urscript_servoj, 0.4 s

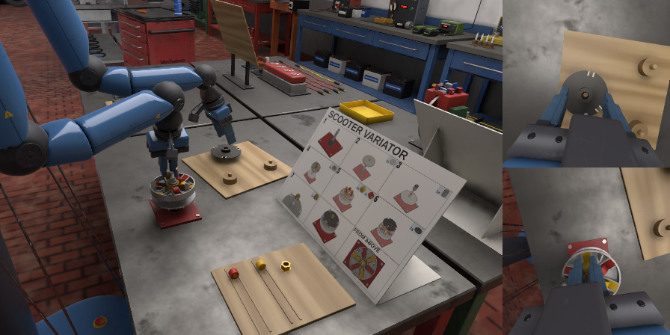R joints -37 2 96 14 -92 -65, 360 62 110, -6 25 -97, 97 23 0, 14. L joints 9 10 81 -3 -71 11, 563 307 84, 32 11 -94, 33 -94 0, 60. Torso joints 815. Base. Camera 355 -810 599, 23 84 -49, 97 -24 4
servoj([-0.6478, 0.0292, 1.6835, 0.2368, -1.6038, -1.1315]) # right
rq_move(217) # right
servoj([0.1624, 0.1699, 1.4109, -0.0586, -1.2355, 0.1857]) # left
rq_move(92) # left
set_torso([0.815])
set_base([0.000, 0.000, 0.0000])

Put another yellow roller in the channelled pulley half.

servoj([-0.6451, 0.0309, 1.6421, 0.2382, -1.5679, -1.1476]) # right
rq_move(190) # right
set_base([0.000, 0.000, 0.0001])
